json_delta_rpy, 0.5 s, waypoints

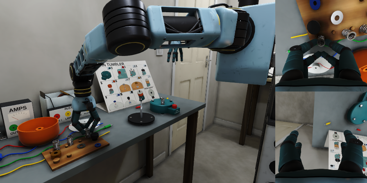R 459 -296 273, 0 0 -100, 0 100 0, 112, tips 19 -66 131, 19 66 131, -19 66 131, -19 -66 131. L 492 408 37, 0 0 -100, 35 94 0, 14, tips 19 15 130, 19 -15 131, -19 -6 127, -19 6 127. Base. Camera -21 740 321, 60 -77 -23, -79 -61 -1

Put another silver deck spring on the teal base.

{"right": {"position": {"x": -0.2, "y": -0.1, "z": 0.0}, "rotation": {"roll": 0.0, "pitch": -0.1, "yaw": 0.0}}, "left": {"position": {"x": -1.9, "y": -9.8, "z": 69.0}, "grip": 0.00, "thumb": {"thumb_x": 0.0, "thumb_y": -4.9, "thumb_z": -1.0}, "index": {"index_x": 0.0, "index_y": 7.7, "index_z": -2.8}, "middle": {"middle_x": 0.0, "middle_y": -2.9, "middle_z": 1.1}, "ring": {"ring_x": 0.0, "ring_y": 2.9, "ring_z": 0.9}}, "base": {"forward": 0.1, "left": -0.4, "turn_left": 0.0}}
